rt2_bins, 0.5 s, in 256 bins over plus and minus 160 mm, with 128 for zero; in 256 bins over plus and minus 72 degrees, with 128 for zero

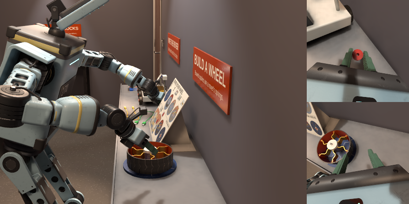R 470 -333 153, 55 44 -71, 62 -78 0, 60. L 549 630 47, 46 55 -69, 77 -63 1, 31. Camera 496 -1443 630, -1 96 -27, 100 1 0

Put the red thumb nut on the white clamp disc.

0 128 128 128 128 128 128 116 93 63 152 127 130 94 206
